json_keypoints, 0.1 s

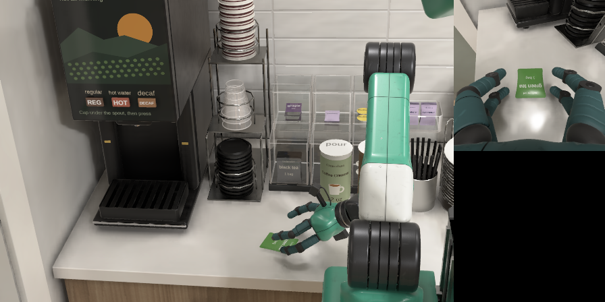R 252 -386 45, 81 -26 -53, -31 -95 0, 74, tips 18 -45 147, 18 45 147, -18 45 146, -18 -45 147. Camera 125 1022 1091, 16 -85 -50, -99 -15 -6
{"arm": {"points": [155.0, -354.8, 108.1, 266.5, -340.7, 44.9, 237.7, -430.7, 44.6], "thumb": [18.4, -45.4, 146.6], "index": [18.4, 45.0, 146.5], "middle": [-18.4, 44.6, 146.4], "ring": [-18.4, -45.0, 146.6]}}

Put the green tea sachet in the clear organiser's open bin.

{"arm": {"points": [156.2, -356.0, 92.1, 267.7, -342.0, 28.8, 238.8, -432.0, 28.6], "thumb": [18.4, -45.7, 146.5], "index": [18.4, 45.3, 146.5], "middle": [-18.4, 45.4, 146.5], "ring": [-18.4, -45.3, 146.6]}}
